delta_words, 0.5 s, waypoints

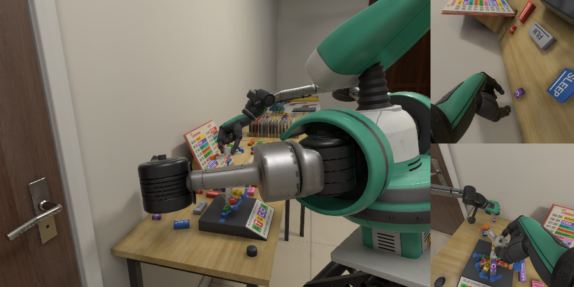R 32 263 917, -16 90 -41, -92 1 38, 10, tips 15 30 124, 16 64 125, 7 45 62, -10 42 56, -22 42 51. L -243 451 908, -46 89 4, -7 0 -100, 17, tips 15 -24 124, 15 -70 125, 6 -43 74, -10 -40 66, -22 -39 59. Base. Camera 519, -1 25 97, 100 4 0

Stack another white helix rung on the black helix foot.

R left 1 down 7 near 8 cw 2 close 10t501512497i501490497m500500500r500499501l500500500 L close 1t500500500i500500500m500500500r500500500l500500500 B500500500
